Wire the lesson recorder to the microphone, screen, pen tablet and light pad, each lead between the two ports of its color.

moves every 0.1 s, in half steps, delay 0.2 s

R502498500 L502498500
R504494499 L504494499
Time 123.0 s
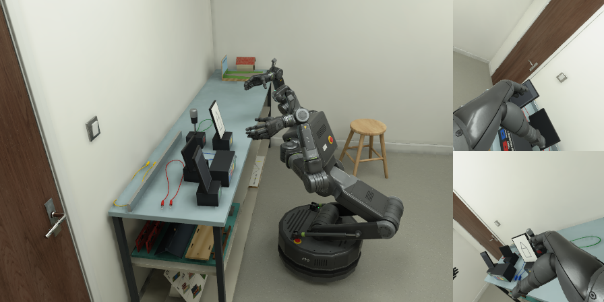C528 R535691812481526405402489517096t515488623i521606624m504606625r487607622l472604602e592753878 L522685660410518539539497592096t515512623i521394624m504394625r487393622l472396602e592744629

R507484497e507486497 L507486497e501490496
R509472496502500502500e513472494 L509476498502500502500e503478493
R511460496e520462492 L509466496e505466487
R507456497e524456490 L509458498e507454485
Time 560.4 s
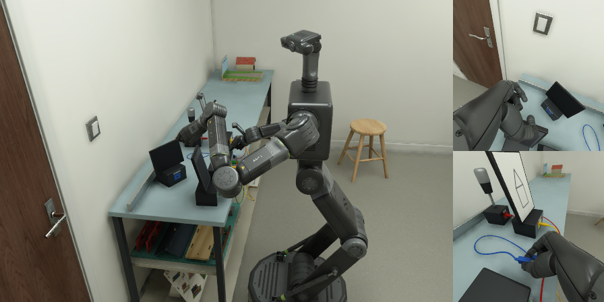C528 R492748721435576499505506600000t515537625i516557626m506545563r490543556l478542551e588716737 L452684635484574565591485539018t517477606i517430607m506457574r490460566l479461560e493687548

R476468510487480504500 L520498567492516533500
R476466506489480506500e501460539 L522500565494518533500e491500535
R477466504489480506500e501460537 L524500564494518533500e494500531
R476466499489478504500 L525504562495520534500e498506530
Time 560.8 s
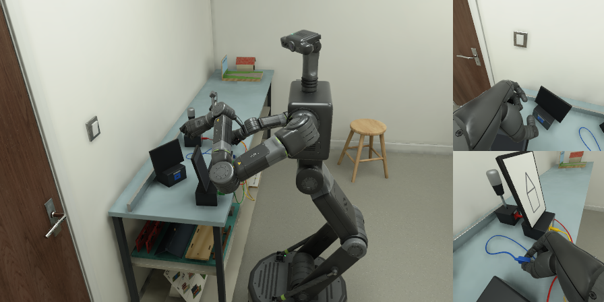C528 R486742723434573483491515598000t515537625i516557626m506545563r490543556l478542551e589709745 L455684650474573563595510528018t517477606i517430607m506457574r490460566l479461560e490688556

R476464495489478504500 L521508559496520532500e501510527
R475464491489480504500 L518514554496520530500e502512519
R476466487487480504500 L519516550496522532500e503512515
R477468483487480504500 L518520546496522532500e505512507
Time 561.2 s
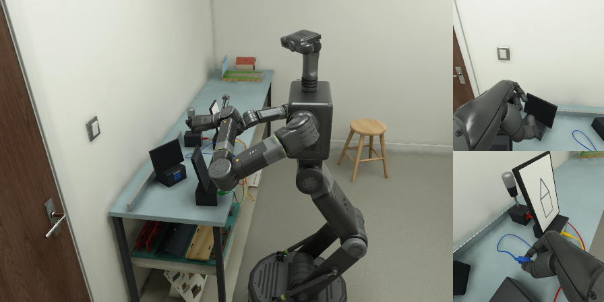C528 R482735722436569467476522594000t515537625i516557626m506545563r490543556l478542551e588702750 L458685663466569564593533514018t517477606i517430607m506457574r490460566l479461560e490689562

R477468481489478504500 L514524541496524530500
R480468478489478504500 L513526537497524528500
R480470476489478504500 L512530531494524529500
R481472472489478504500 L513530527494524529500
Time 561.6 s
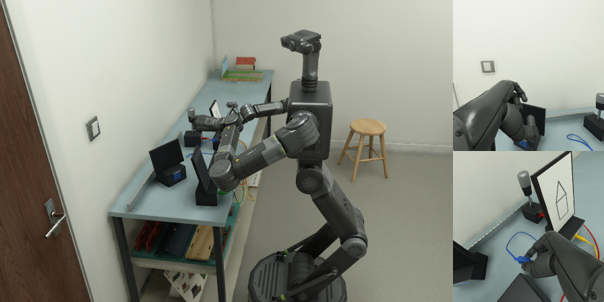C528 R477729719440565454463529589000t515537625i516557626m506545563r490543556l478542551e586699752 L461689671463564567586550499018t517477606i517430607m506457574r490460566l479461560e491691563

R481474470491478504500 L514532523495526527500
R484478466491478504500 L515532519495526527500e505504485
R486480465489478502500 L515532515493526527500
R489480463489478502500 L518532514493528527500
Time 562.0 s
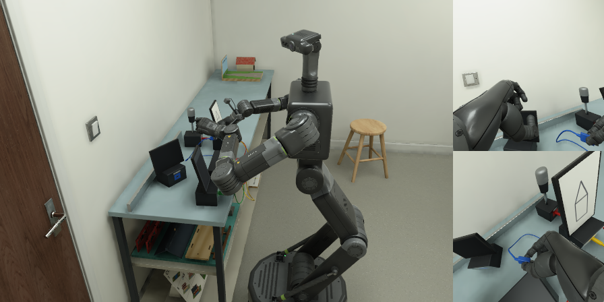C528 R474724713446560441450534580000t515537625i516557626m506545563r490543556l478542551e584696754 L464696678463560571573566482018t517477606i517430607m506457574r490460566l479461560e492694561

R491482464491478502500 L518532510491528525500
R496484458493478503500 L521532508491528525500
R498486457493478503500 L523532507491526525500
R503488454493478503500 L526534503489526524500
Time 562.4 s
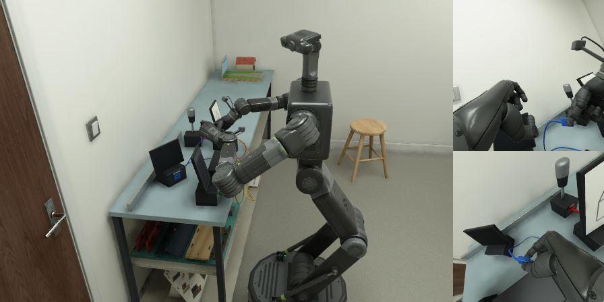C528 R472720705456555429437538568000t515537625i516557626m506545563r490543556l478542551e580695755 L467703681466558574554577465018t517477606i517430607m506457574r490460566l479461560e494695558

R505488452495478505500 L526534501487526524500e502502490
R506490456497482504500 L522528500490520520500e499498494
R505492466500488502500 L518518501493514515500e500500498
R504494480500494502500 L510506500497508507500
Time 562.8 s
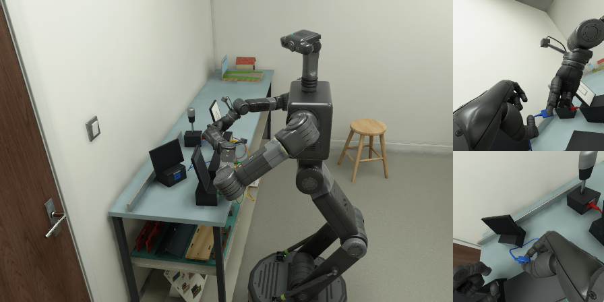C528 R473718695467551420426539555000t515537625i516557626m506545563r490543556l478542551e577696754 L473711682469559575531581449018t517477606i517430607m506457574r490460566l479461560e495696555

hold
hold
hold
hold
